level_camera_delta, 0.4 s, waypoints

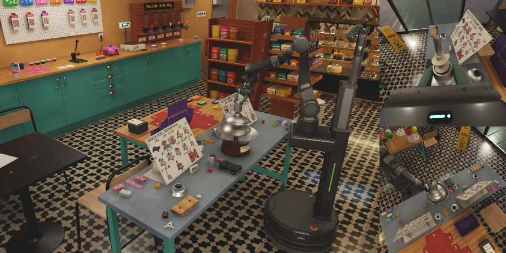R 332 717 2020, -50 57 -65, -80 0 60, 46. Base. Camera 1093, 0 41 91, 100 0 0

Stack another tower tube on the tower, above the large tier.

R501526500501500499490 B500500500
